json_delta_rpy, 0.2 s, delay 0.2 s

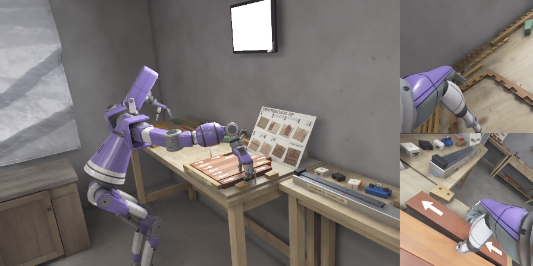R 407 -712 52, 1 21 -98, 1 -98 -21, 56, tips 15 11 125, 21 82 126, 4 82 125, -13 82 121. L 438 342 152, 0 0 -100, -100 0 0, 96, tips 15 12 123, 21 -106 124, 4 -106 125, -13 -107 122. Base. Camera -442 -1888 703, 45 85 -28, 87 -49 -10

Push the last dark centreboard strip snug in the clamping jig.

{"right": {"position": {"x": -0.5, "y": 5.0, "z": 0.2}, "grip": 0.57}}
